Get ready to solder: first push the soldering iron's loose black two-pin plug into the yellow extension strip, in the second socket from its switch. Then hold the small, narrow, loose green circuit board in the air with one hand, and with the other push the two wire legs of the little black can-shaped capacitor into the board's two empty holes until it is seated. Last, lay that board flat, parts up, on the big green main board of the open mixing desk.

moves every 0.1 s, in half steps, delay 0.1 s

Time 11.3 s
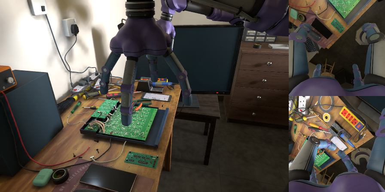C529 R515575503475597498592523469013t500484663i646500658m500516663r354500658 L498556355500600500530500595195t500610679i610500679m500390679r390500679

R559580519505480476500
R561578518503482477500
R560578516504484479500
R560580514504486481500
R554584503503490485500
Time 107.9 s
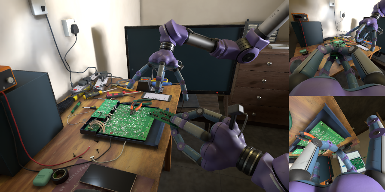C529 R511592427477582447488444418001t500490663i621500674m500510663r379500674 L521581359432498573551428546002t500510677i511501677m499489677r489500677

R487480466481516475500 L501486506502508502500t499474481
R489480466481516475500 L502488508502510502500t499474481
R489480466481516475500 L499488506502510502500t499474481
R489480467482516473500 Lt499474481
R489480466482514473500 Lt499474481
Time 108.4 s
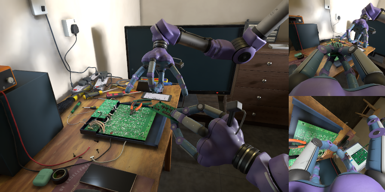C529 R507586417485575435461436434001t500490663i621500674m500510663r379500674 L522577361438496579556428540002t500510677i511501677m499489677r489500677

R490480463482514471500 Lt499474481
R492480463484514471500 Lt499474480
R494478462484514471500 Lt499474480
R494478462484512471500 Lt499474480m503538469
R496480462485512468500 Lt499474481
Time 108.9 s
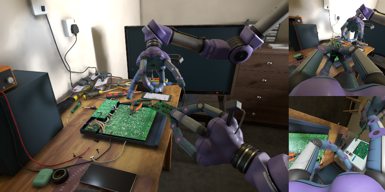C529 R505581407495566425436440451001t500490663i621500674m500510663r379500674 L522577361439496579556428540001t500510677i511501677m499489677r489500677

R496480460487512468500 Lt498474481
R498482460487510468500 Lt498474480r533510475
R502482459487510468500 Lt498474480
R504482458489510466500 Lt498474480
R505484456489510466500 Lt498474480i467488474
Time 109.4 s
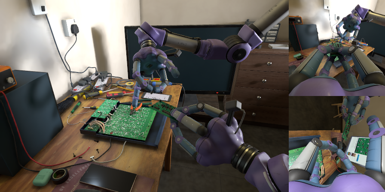C529 R505575396505556417416458466001t500490663i621500674m500510663r379500674 L522577361439496579556428540001t500510677i511501677m499489677r489500677

R507486456491508467500 Lt498474480
R511486455493508467500 Lt498474480
R513490454495508464500 Lt498474480
R516494456495508466500 Lt498474480
R513496465497506474500t500504497m500495497 Lt498473480
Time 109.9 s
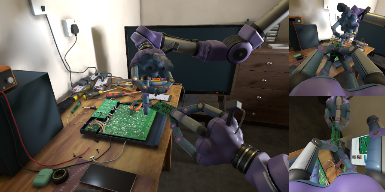C529 R508571383515546413404486476001t500490663i621500674m500510663r379500674 L522577361439496579556428540001t500510677i511501677m499489677r489500677

R511498475498504482500 Lt498473480
R505498487498502490500 Lt498474480m503538468
Lt498474480
R500500500500500500500 Lt498473480
Lt498473480r532510475
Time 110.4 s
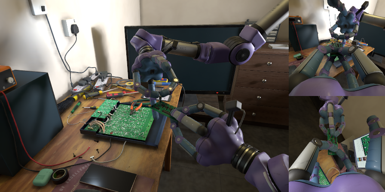C529 R510570377518542411402500480001t500490663i621500674m500511663r379500674 L522577361439496579556428540001t500510677i511501677m499489677r489500677

R500498500500502500500 Lt498473480
R508494498500508500500 Lt498473480
R516488497500514500500 Lt498473480
R523484493500518500500 Lt498473480
R525482493500520500500 Lt498473480
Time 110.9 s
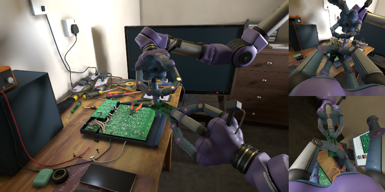C529 R512568377512542410401500487001t500490663i621500674m500511663r379500674 L522577361439496579556428540001t500510677i511501677m499489677r489500677

R525480493500522500500 Lt498473480
R525480491498522500500 Lt498473480
R524482489498522500500 Lt498473480
R524482487498520498500 Lt498473480
R523480483498520498500 Lt498473480i467487474
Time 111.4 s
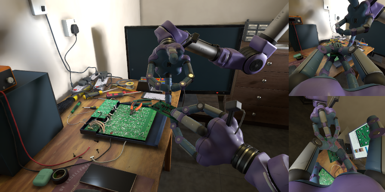C529 R518563374493542410400500508001t500490663i621500674m500511663r379500674 L522577361439496579556428540001t500510677i511501677m499489677r489500677

R523482481498522500500 Lt498473480r532511475
R522484479500522500500m500494495 Lt498473480
R520484478500520500500 Lt498473480
R517484474500520500500 Lt498473480
R517484474500522500500 Lt498473480m504538468
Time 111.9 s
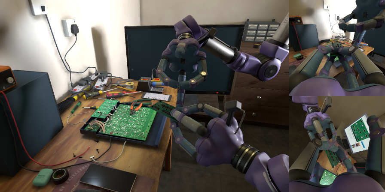C529 R523558369475542413404500527001t500490663i621500674m500511663r379500674 L522577361439496579556428540001t500510677i511501677m499489677r489500677

R516484478500520500500 Lt498473480
R513488483500514500500 Lt498473480
R508494490500508500500 Lt498473480
Lt498473480
Lt498473480
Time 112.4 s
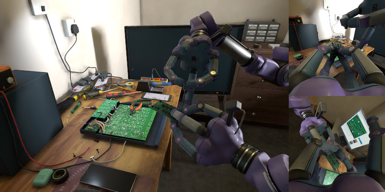C529 R526555364464542417408500540001t500490663i621500674m500511663r379500674 L522577361439496579556428540001t500510677i511501677m499489677r489500677

Lt498473480
R498500502 Lt498473480
R491504508500492500500 L496500499500506500500t498473480
R485510517500486500500 L491500496500512500500t498473480
R479514525500480500500 L489500494500516500500t498473480
R475516529500478500500 L488498492500516500500t498473480
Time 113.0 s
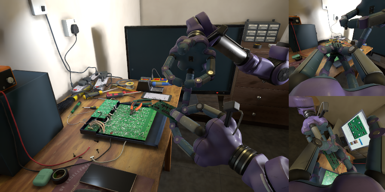C529 R524556366468542415406500535001t500490663i621500674m500511663r379500674 L521577361442496582558428537001t500510677i511501677m499489677r489500677

R473516530500476500500 L486500493500516500500t498473480
R473516528500476500500 L489500494500518500500t497473480
R475514526500476500500 L489500494500518500500t497473480
R476516523500476500500 L486500493500516500500t497473480
R477516519500478500500 L487500495498516500500t497473480r532511476
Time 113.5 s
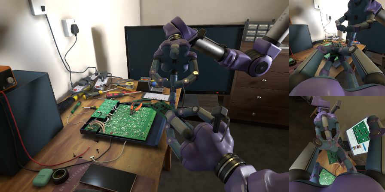C529 R519561373487542410401500514001t500490663i621500674m500511663r379500674 L518577359456495590563428528001t500510677i511501677m499489677r489500677

R476516513500478500500 L487500497498516500500t497473480
R477516509500476500500 L487500497500518500500t497473480
R479516506502476500500 L487500497500518500500t497473480
R478516504502478500500 L487500495500516500500t497473479i468486474
R480516502500480500500 L487500497498516498500t497473479
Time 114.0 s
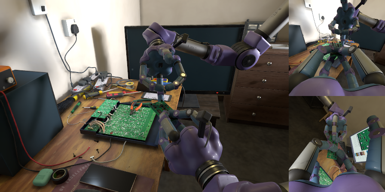C529 R513565377507542409400500492001t500490663i621500674m500511663r379500674 L515577359470495595567428517001t500510677i511501677m499489677r489500677

R486516503500486500500 L487500497498516498500t497473480
R494516501502492500500 L487498497500516500500t497473480
R498520500502496500500 L487500497500516500500t497473480r532512476
R498522500 L487500498498514500500t497473479
Lt497473479
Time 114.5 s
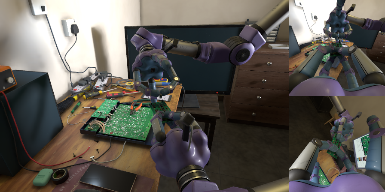C529 R511570377518542411402500480001t500490663i621500674m500511663r379500674 L512577358485495599569428507001t500510677i511501677m499489677r489500677

R500504500 Lt497473479
Lt497473480
Lt497473480
Lt497473479
R500502500500500498500 Lt497473479m505539467
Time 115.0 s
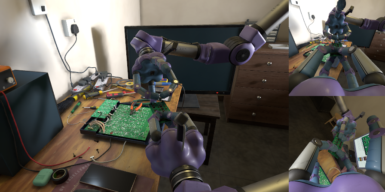C529 R510572378518542411402500480001t500490663i621500674m500511663r379500674 L512577358488496599569428506001t500510677i511501677m499489677r489500677

R500504500499500496500 Lt497473479
R500506500499500496500 Lt497473479
R502506500499502494500 Lt497473479
R502506500497502495500 Lt497473479
R500506500497500496500 Lt497473479
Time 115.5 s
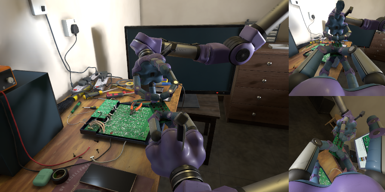C529 R511573377519540411402504481001t500490663i621500674m500511663r379500674 L512577358488496599569428506001t500510677i511501677m499489677r489500677

R500504500500500498500 Lt497473479
R500500500 Lt497473479
Lt497473479
Lt497473479
Lt497473479
Lt497473479i468485475
R498502500 Lt497473479
Lt497473479
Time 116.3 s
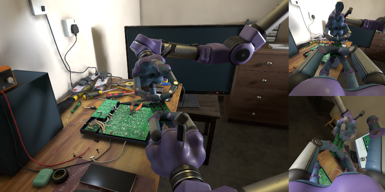C529 R511573377520539410402505481001t500490663i621500674m500511663r379500674 L512577358488496599569428506001t500510677i511501677m499489677r489500677

R500502500 Lt497473479
R502504500 Lt497473479
Lt497473479
R500504500 Lt497473479
R500504500t500503498m500493495 L500498500t497473479
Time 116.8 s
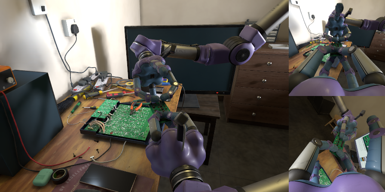C529 R511574377520539410402505481001t500490663i621500674m500511663r379500674 L512577358488496599569428506001t500510677i511501677m499489677r489500677

R500504500 Lt497473479
Lt497473479
Lt497473479
Lt497473479
Lt497473479
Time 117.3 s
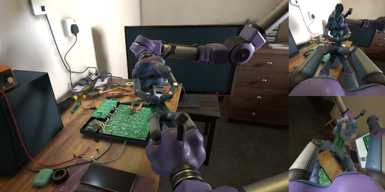C529 R511574377520539410402505481001t500490663i621500674m500510663r379500674 L512577358488497599569428506002t500510677i511501677m499489678r489500677

R500500500 Lt497473479
R500498498 Lt496473479
Lt496473479
R502498498 Lt496473479
Lt496473479
R500500500 Lt496473479r531513476
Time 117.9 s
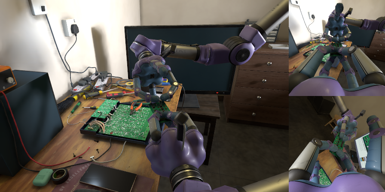C529 R511574377520540410402505481001t500490663i621500674m500510663r379500674 L512577358488497599569428506001t500510677i511501677m499489678r489500677

R498502502 L500500500502500500500t496473479
Lt496473479
Lt496473479
R500500502 Lt496473479
Lt496473479
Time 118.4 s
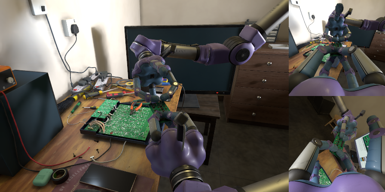C529 R511574377520539410402505481001t500490663i621500674m500510663r379500674 L512577358488496599569428506002t500510677i511501677m499489678r489500677

Lt496473479
Lt496473479
R500502498 Lt496473479
Lt496473479
Lt496473479m506539466
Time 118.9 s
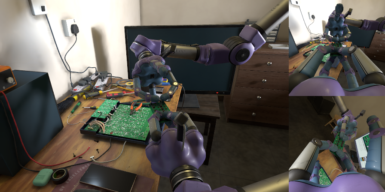C529 R511574378520539410402505481001t500490664i621500674m500510663r379500674 L512577358488496599569428506002t500510677i511501677m499489678r489500677

R500500498 Lt496473479
R502500498 Lt496473479
Lt496473479
Lt496473479
R500502500 Lt496473479i469484475
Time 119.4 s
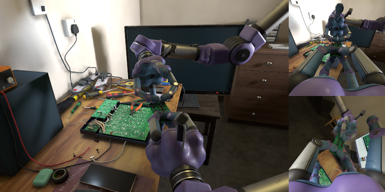C529 R511574377520539410402505481001t500490664i621500674m500510663r379500674 L512577358488496599569428506002t500510677i511501677m499489677r489500677

Lt496473479
R500502502 Lt496473479
Lt496473479
Rt500504497m499495496 Lt496473479
R500500502 Lt496473479
R500502500 Lt496473479
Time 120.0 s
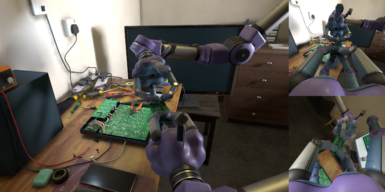C529 R511574378520539410402505481001t500490664i621500674m500510663r379500674 L512577358488496599569428506002t500510677i511501677m499489677r489500677

Lt496473479
R500502498 Lt496473479
Lt496473479
Lt496473479
R500502500 Lt496472479
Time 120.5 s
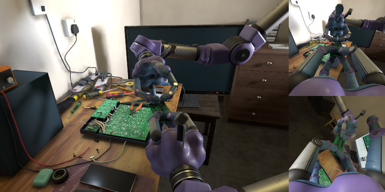C529 R511574378520539410402505481001t500490664i621500674m500510662r379500674 L512577358488496599569428506002t500510677i511501677m499489677r489500677

Lt496472479
Lt496473479
R500500500 Lt496473479
R500490498 Lt496472479
R496476499 Lt496472479
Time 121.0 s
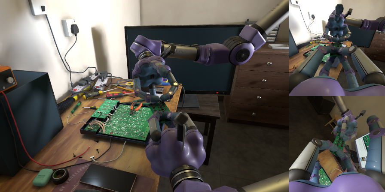C529 R511574378520539410402505481001t500490664i621500674m500510662r379500674 L512577358488496599569428506002t500510677i511501677m499489677r489500677

R485468499496504499500 Lt496473479
R471466498494508499500 Lt496473479
R454464495490510500500 Lt496472479
R441460492485514499500 Lt496472479
R442462483485518499500t500505496m499496497 Lt495472479
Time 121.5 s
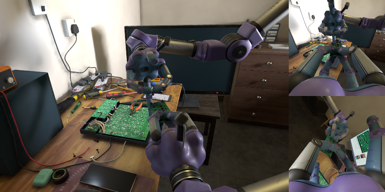C529 R503565377515534407401505486001t500490664i621500674m500510662r379500674 L512577358488496599569428505001t500510677i511501677m499489677r489500677

R445464472485520499500 Lt495472479
R455468458484520501500 Lt495472479
R463476446484522501500 Lt495472479
R472480434484522499500 Lt495472479
R479484429484520499500 Lt495472479
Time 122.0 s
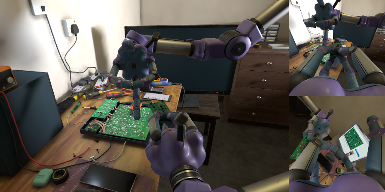C529 R489556366499520402400505502001t500490663i621500674m500511663r379500674 L512577358488496599569428505001t500510677i511501677m499489677r489500677

R485488438486518501500 Lt495472479
R490492453488514500500 Lt495472479
R495496475 Lt495472479m507540466
R498500490498504500500 Lt495472479
Lt495472479
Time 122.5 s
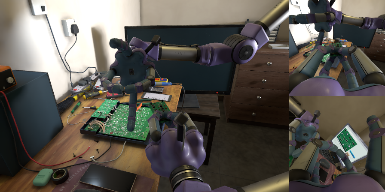C529 R486553354488511401401506513001t500490663i621500674m500511663r379500674 L512577358488496599569428505001t500510677i511501677m499489678r489500677

Lt495472479r531514477
R503500504 Lt495472479
R508504519504496499500 Lt495472479i469483476
R512506538510490500500 Lt495472478r531514476
R515510556516486501500 Lt495472478
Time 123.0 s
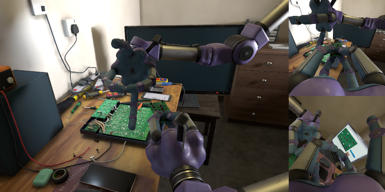C529 R487554357489513401401506512001t500490663i621500674m500511663r379500674 L512577358488496599569428505001t500510677i511501678m499489678r489500677

R521512565520482500500 Lt495472478
R528514566520480500500 Lt495472478
R531516561520480500500 Lt495472478
R538524547520482500500 Lt495472478m507540465
R548530533520482500500 Lt495472478
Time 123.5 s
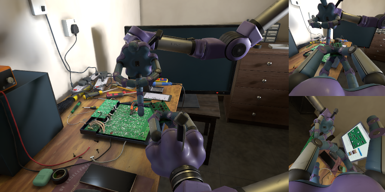C529 R495558373504530405400505497001t500490663i621500674m500511663r379500674 L512577358488496599569428505001t500510677i511501678m499489678r489500677

R555536521518482500500 Lt495472478
R558540513518482500500 Lt495472478
R548536505514486499500 Lt495472478
R535530501510490498500 Lt495472478
R521522502504492499500 Lt495472478
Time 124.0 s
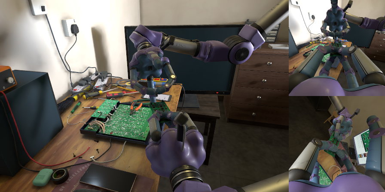C529 R508568377516544412401506485001t500490663i621500674m500511663r379500674 L512577358488496599569428505001t500510677i511501678m499489678r489500677

R510518500502496500500 Lt495472478
R502518500 Lt495472478
R502518498 Lt495472478
Lt495472478
R500502500 Lt495472478
